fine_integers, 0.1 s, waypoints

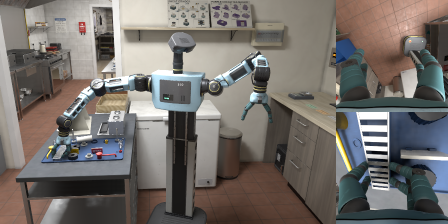R 393 -640 22, 5 -11 -99, -38 92 -12, 39, tips 18 -55 131, 19 1 125, -19 -1 124, -19 -57 130. L 345 478 367, 0 0 -100, 0 -100 0, 112, tips 19 66 131, 19 -66 131, -19 -66 131, -19 66 131. Base. Camera 1715 408 820, -91 -26 -31, -27 96 1
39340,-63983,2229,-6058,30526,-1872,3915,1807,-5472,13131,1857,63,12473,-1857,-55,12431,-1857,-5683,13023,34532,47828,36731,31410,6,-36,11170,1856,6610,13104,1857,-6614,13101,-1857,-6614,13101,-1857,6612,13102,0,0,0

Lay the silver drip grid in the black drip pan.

39360,-63983,2220,-5926,30570,-1889,2530,1907,-5071,13128,1857,-787,12023,-1857,-655,12081,-1857,-4880,13131,34470,47855,36733,31409,3,-30,11170,1856,6610,13104,1857,-6615,13100,-1857,-6615,13101,-1857,6612,13102,-29,34,2
